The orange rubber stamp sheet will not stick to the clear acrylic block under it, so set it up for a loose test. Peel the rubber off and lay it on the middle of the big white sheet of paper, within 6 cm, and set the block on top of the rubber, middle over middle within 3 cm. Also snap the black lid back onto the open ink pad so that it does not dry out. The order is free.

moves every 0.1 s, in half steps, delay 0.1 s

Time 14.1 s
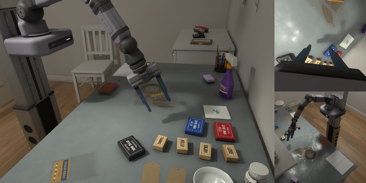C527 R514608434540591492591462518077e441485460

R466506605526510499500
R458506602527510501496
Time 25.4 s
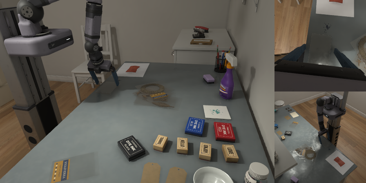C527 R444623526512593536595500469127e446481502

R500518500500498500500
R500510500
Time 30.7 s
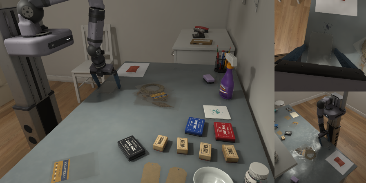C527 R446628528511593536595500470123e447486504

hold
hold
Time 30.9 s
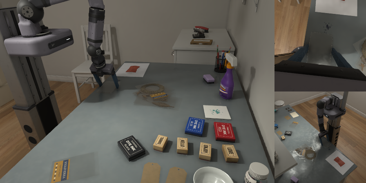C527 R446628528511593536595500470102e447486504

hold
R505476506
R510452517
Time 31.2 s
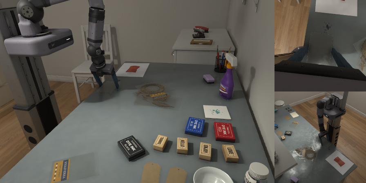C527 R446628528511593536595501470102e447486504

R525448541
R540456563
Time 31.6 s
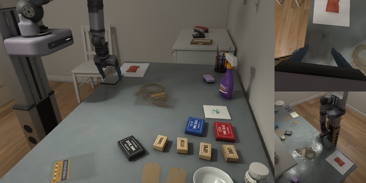C527 R452617538511593536595500470102e441476510

R554476590
R554480590
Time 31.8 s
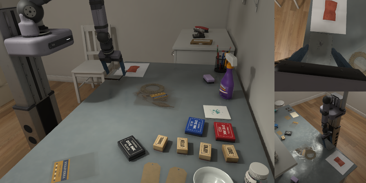C527 R458614548511593536595500470102e438473516

R551482589
R546484587
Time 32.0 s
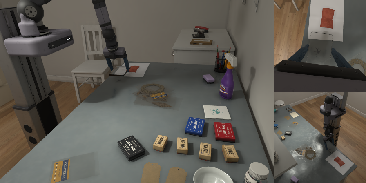C527 R464613558511593536595500470102e436474520

R543488586502502499500
R543488586
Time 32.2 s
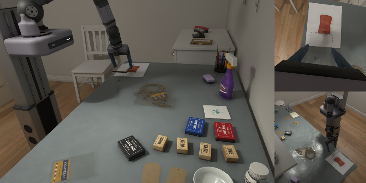C527 R469611568511593536595500470102e434475524

R540492589
R538496595
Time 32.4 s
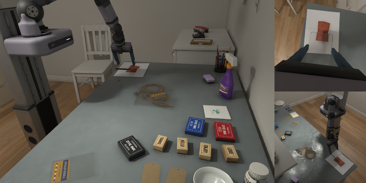C527 R474611577511593536595500470102e433478528

R535502596
R531508593
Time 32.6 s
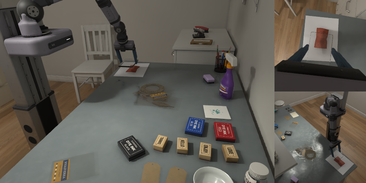C527 R478611588511593536595500470102e433483532

R522520578
R512530552
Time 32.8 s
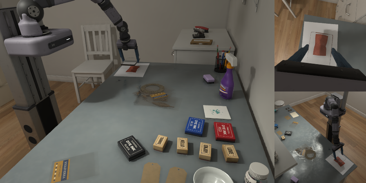C527 R481612597511593535595500470102e432489537

R506526528
R502514514
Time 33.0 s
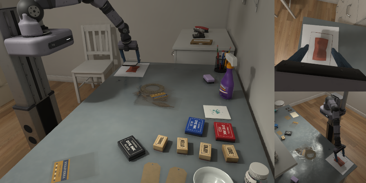C527 R482616602511593536595500470102e432496539

hold
R500500500
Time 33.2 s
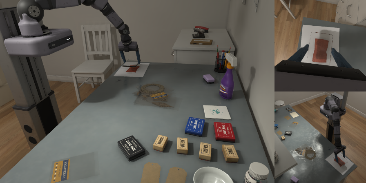C527 R482617603512593536595500470102e432499540

hold
hold
R503516501
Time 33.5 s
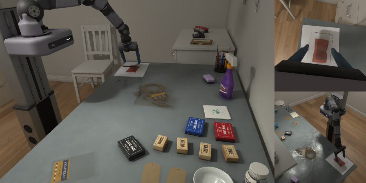C527 R482617603512593536595500470102e432499540

R503534501
R501542502
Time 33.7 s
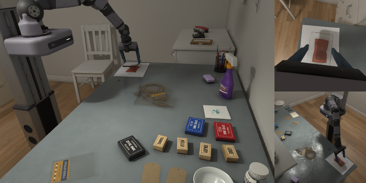C527 R482618603512593536595500469102e432500540

R503534503
R501526502500498500500
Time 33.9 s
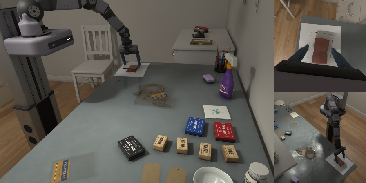C527 R482623603511593536595500469102e433505540

R500518500
R502510499
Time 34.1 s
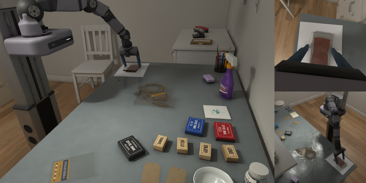C527 R482627604511593536595500470102e433509540

hold
hold
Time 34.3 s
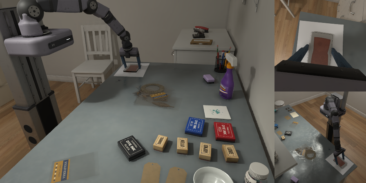C527 R482628604511593536596500470102e433510540

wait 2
R500500500500500500521
hold
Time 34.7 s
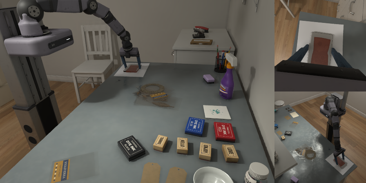C527 R483628604511593536595500470102e433510540

hold
hold
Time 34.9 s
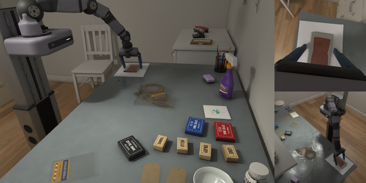C527 R483628604511593536595500470123e433510540

R498496501500500500504
R498472501
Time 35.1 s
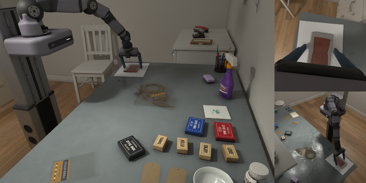C527 R483628604511593536595500470123e433510540

R500444500
R500420500
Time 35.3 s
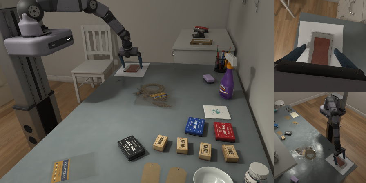C527 R482626604511593536595500470127e433508540

R499410498
R500418500
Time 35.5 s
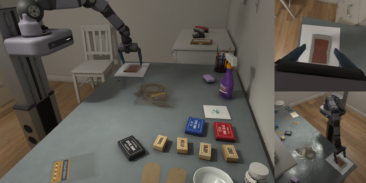C527 R482617604512592536595500470127e432500540

R500434500
R499464498
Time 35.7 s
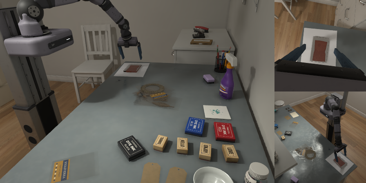C527 R482607604512592536595500470127e431492539

hold
hold
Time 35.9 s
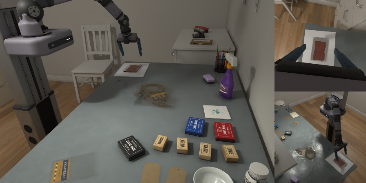C527 R483603604512592536595500470127e430488538

R501500502
hold
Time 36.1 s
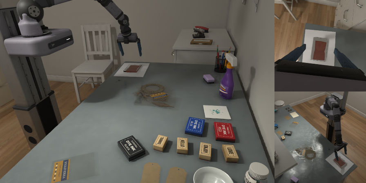C527 R482603604511593536595500470127e430488538

hold
hold
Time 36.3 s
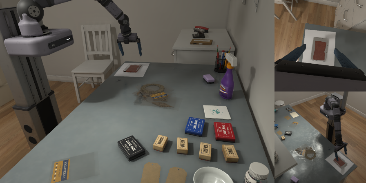C527 R482603604511593536595500470127e430488538

hold
hold
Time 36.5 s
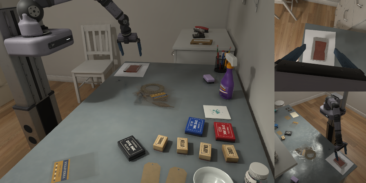C527 R482603604511593536595500470127e430488538

hold
hold
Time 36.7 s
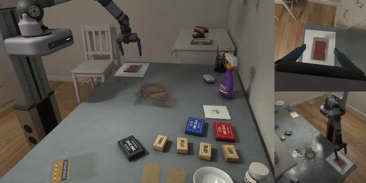C527 R482603604511593536595500470127e430488538

hold
hold
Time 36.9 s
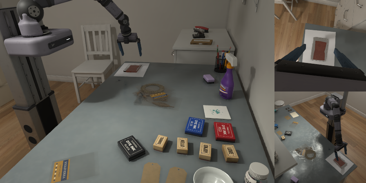C527 R482603604511593536595500470127e430488538

done
